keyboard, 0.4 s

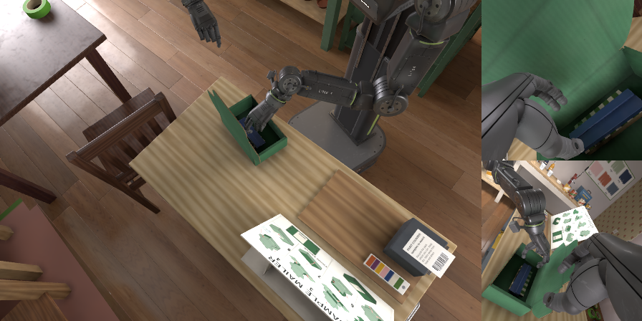R -162 772 721, 12 97 -21, 47 -24 -85, 19, tips 13 18 104, 13 61 106, 5 36 62, -8 34 56, -18 33 50. L -52 974 532, -12 99 -8, 82 15 55, 48, tips 13 -9 104, 20 -69 105, 5 -69 105, -8 -34 55, -18 -33 50. Base. Camera 1071, -10 92 38, 99 11 0

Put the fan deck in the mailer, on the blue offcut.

L> d76 s108 i1 q4 l1
